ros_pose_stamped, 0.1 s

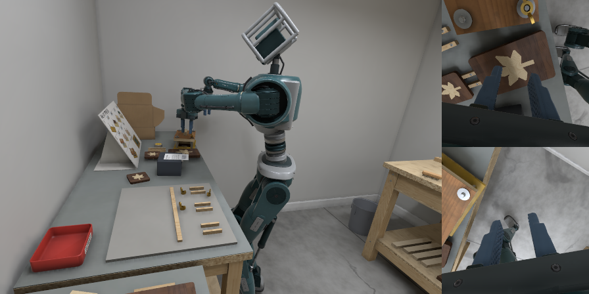R 420 -432 199, -1 -2 -100, -42 -91 2, 34. L 462 -127 144, -1 2 -100, -99 14 1, 36. Base. Camera 70 1118 498, 14 -94 -32, -98 -18 7
right_pose: {position: {x: 0.4195, y: -0.4324, z: 0.1986}, orientation: {x: 0.977, y: -0.213, z: -0.001, w: 0.008}}
right_gripper: {position: 0.0343}
left_pose: {position: {x: 0.4621, y: -0.1274, z: 0.1436}, orientation: {x: -0.654, y: 0.757, z: 0.009, w: 0.001}}
left_gripper: {position: 0.0357}
base: {forward: 0.0000, left: 0.0000, turn_left: 0.000}

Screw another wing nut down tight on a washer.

right_pose: {position: {x: 0.4192, y: -0.4322, z: 0.1989}, orientation: {x: 0.977, y: -0.213, z: -0.001, w: 0.009}}
left_pose: {position: {x: 0.4616, y: -0.1273, z: 0.1437}, orientation: {x: -0.654, y: 0.757, z: 0.009, w: 0.001}}
base: {forward: -0.0058, left: 0.0288, turn_left: 0.058}
